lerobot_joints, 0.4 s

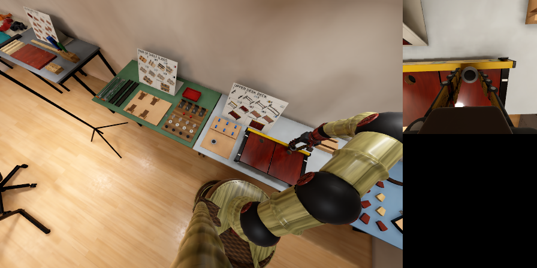R joints 24 36 31 81 1 32 -24, 596 -245 140, 0 0 -100, 0 -100 0, 46. Torso joints 425. Base. Camera 34 214 1054, 36 18 -92, 44 -90 0
{"j1.pos": 23.7, "j2.pos": 35.7, "j3.pos": 31.3, "j4.pos": 80.5, "j5.pos": 0.5, "j6.pos": 32.0, "j7.pos": -24.3, "grip.pos": 35, "t1.pos": 425.3, "forward.pos": 0.0, "left.pos": 0.0, "turn_left.pos": 0.0}

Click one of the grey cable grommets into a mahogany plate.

{"j1.pos": 24.7, "j2.pos": 35.1, "j3.pos": 33.5, "j4.pos": 82.8, "j5.pos": 0.7, "j6.pos": 28.1, "j7.pos": -25.5, "grip.pos": 28, "t1.pos": 425.3, "forward.pos": -0.1, "left.pos": 0.2, "turn_left.pos": 0.0}
